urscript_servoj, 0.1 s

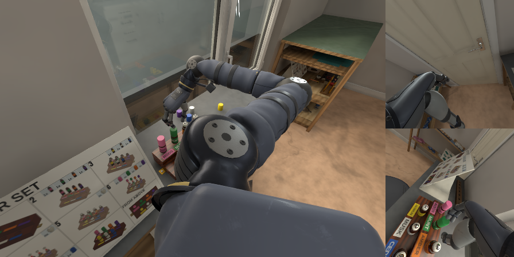R joints 104 127 -104 106 117 -77 -74, 236 -536 160, 0 0 -100, 65 76 0, 32, tips 15 23 124, 24 70 125, 6 71 125, -10 40 66, -21 39 60. L joints 104 67 -53 113 88 -107 43, 440 320 475, 0 0 -100, -100 0 0, 96, tips 15 12 123, 21 -106 124, 4 -106 125, -13 -107 122, -28 -104 102. Torso joints 711. Base. Head -77 46. Camera 68 -79 623, 16 -68 -72, -97 -22 0
servoj([1.8134, 2.2103, -1.8228, 1.8434, 2.0356, -1.3468, -1.2912]) # right
rq_move(170) # right
set_thumb([0.015, 0.023, 0.124]) # right
set_index([0.024, 0.070, 0.125]) # right
set_middle([0.006, 0.071, 0.125]) # right
set_ring([-0.010, 0.040, 0.066]) # right
set_little([-0.021, 0.039, 0.060]) # right
servoj([1.8154, 1.1660, -0.9315, 1.9714, 1.5299, -1.8762, 0.7499]) # left
rq_move(0) # left
set_thumb([0.015, 0.012, 0.123]) # left
set_index([0.021, -0.106, 0.124]) # left
set_middle([0.004, -0.106, 0.125]) # left
set_ring([-0.013, -0.107, 0.122]) # left
set_little([-0.028, -0.104, 0.102]) # left
set_torso([0.711])
set_base([0.000, 0.000, 0.0000])
set_head([-1.3452, 0.8039])

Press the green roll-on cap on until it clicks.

servoj([1.8159, 2.2111, -1.8519, 1.8388, 2.0293, -1.3213, -1.3000]) # right
set_thumb([0.016, 0.023, 0.124]) # right
set_ring([-0.010, 0.040, 0.065]) # right
set_head([-1.3437, 0.8038])
